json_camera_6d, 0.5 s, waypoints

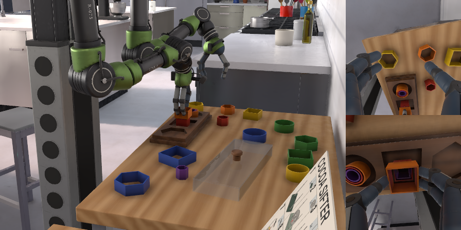R 38 -23 1554, 0 95 30, -32 28 -90, 45, tips 0 -31 145, 12 31 146, -12 31 147. L 168 -169 1798, 0 96 29, 84 16 -51, 74, tips 0 46 146, 12 -45 147, -12 -45 147. Base. Camera 1336, 0 -96 -29
{"right": {"position": [0.038, -0.023, 1.554], "rotation": [0.947, 0.099, -0.307, -0.323, 0.280, -0.904], "gripper": 0.045, "thumb": [0.000, -0.031, 0.145], "index": [0.012, 0.031, 0.146], "middle": [-0.012, 0.031, 0.147]}, "left": {"position": [0.168, -0.169, 1.798], "rotation": [0.536, -0.247, 0.807, 0.844, 0.157, -0.513], "gripper": 0.074, "thumb": [0.000, 0.046, 0.146], "index": [0.012, -0.045, 0.147], "middle": [-0.012, -0.045, 0.147]}, "base": [0.000, 0.000, 0.000]}

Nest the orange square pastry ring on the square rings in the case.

{"right": {"position": [0.038, 0.009, 1.564], "rotation": [0.947, 0.099, -0.307, -0.322, 0.281, -0.904], "gripper": 0.030, "thumb": [0.000, -0.021, 0.143], "index": [0.012, 0.022, 0.145], "middle": [-0.012, 0.022, 0.145]}, "left": {"position": [0.168, -0.169, 1.798], "rotation": [0.536, -0.248, 0.807, 0.844, 0.156, -0.513], "gripper": 0.074, "thumb": [0.000, 0.046, 0.146], "index": [0.012, -0.045, 0.147], "middle": [-0.012, -0.045, 0.147]}, "base": [0.000, 0.000, 0.000]}
